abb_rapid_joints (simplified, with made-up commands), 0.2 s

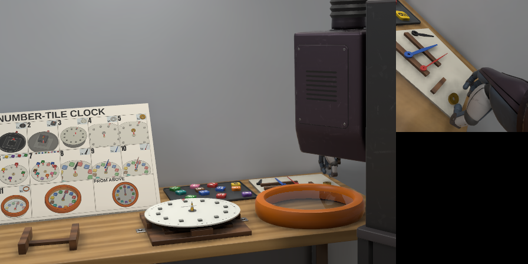R joints 71 77 -104 85 47 -34 69, 470 -489 814, 0 0 -100, 87 -49 0, 21, tips 13 16 91, 14 63 92, 5 37 62, -8 33 55, -18 33 50. Torso joints 662. Base. Camera -662 994 1276, 74 -65 -17, -67 -74 -4
MoveAbsJ [70.8,77.1,-103.7,85.0,46.7,-34.3,68.7], v10, fine, tool0;
g_MoveTo 21.2;
Set_thumb [13.3,16.1,90.7];
Set_index [13.5,62.9,91.9];
Set_middle [5.2,36.7,62.2];
Set_ring [-8.5,33.3,55.1];
Set_little [-17.6,32.7,50.0];
Set_torso [661.6];
Set_base [0.0,0.0,0.0];

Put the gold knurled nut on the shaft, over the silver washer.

MoveAbsJ [68.6,75.2,-103.6,83.0,44.6,-33.1,71.7], v80, fine, tool0;
g_MoveTo 21.4;
Set_thumb [13.0,17.0,90.1];
Set_middle [5.2,36.9,62.0];
Set_ring [-8.6,33.3,55.1];
Set_little [-18.2,32.8,49.4];
